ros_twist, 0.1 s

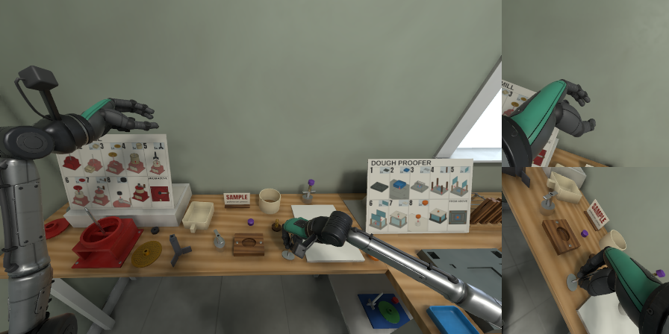R 444 -139 67, -1 0 -100, 85 53 -1, 0, tips 15 38 124, 24 50 125, 6 53 125, -10 40 64, -22 39 58. L 551 254 464, 61 -70 -38, -79 -51 -34, 36, tips 15 -21 124, 24 -72 125, 7 -72 125, -10 -40 66, -21 -39 59. Base. Camera 116 -1 595, 84 -1 -54, -1 -100 0

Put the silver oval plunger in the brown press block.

right_twist: {linear: {x: 0.000, y: 0.000, z: 0.084}, angular: {x: 0.00, y: 0.00, z: 0.00}}
right_gripper: {position: 0.000}
right_thumb: {thumb_x: 0.000, thumb_y: 0.000, thumb_z: 0.000}
right_index: {index_x: 0.000, index_y: 0.000, index_z: 0.000}
right_middle: {middle_x: 0.000, middle_y: 0.000, middle_z: 0.000}
right_ring: {ring_x: 0.000, ring_y: 0.000, ring_z: 0.000}
right_little: {little_x: 0.000, little_y: 0.000, little_z: 0.000}
left_twist: {linear: {x: 0.000, y: 0.000, z: 0.000}, angular: {x: 0.00, y: 0.00, z: 0.00}}
left_gripper: {position: 0.036}
left_thumb: {thumb_x: 0.000, thumb_y: 0.000, thumb_z: 0.000}
left_index: {index_x: 0.000, index_y: 0.000, index_z: 0.000}
left_middle: {middle_x: 0.000, middle_y: 0.000, middle_z: 0.000}
left_ring: {ring_x: 0.000, ring_y: 0.000, ring_z: 0.000}
left_little: {little_x: 0.000, little_y: 0.000, little_z: 0.000}
cmd_vel: {linear: {x: 0.000, y: 0.000}, angular: {z: 0.00}}
